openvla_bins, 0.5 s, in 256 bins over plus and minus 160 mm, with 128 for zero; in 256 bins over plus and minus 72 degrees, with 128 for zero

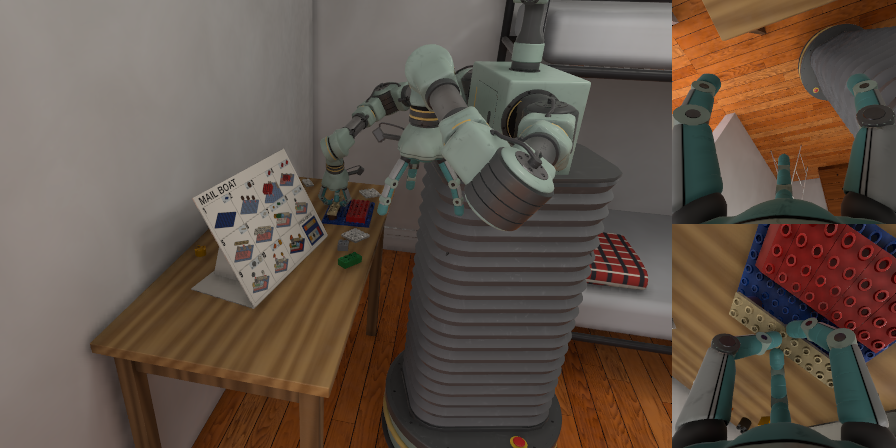R 0 -74 1670, 2 69 72, -17 71 -68, 18, tips 0 -11 141, 20 0 143, -20 1 143. L 157 -47 935, -2 90 44, -2 -44 90, 142, tips 0 82 147, 71 -41 147, -71 -41 147. Base. Camera 714, 2 -90 -44

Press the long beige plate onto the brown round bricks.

127 125 126 128 128 128 10 128 126 129 130 129 129 126 129 129 128 128 128 128 128 128 255 128 128 128 128 128 128 128 128 128 128 128 128
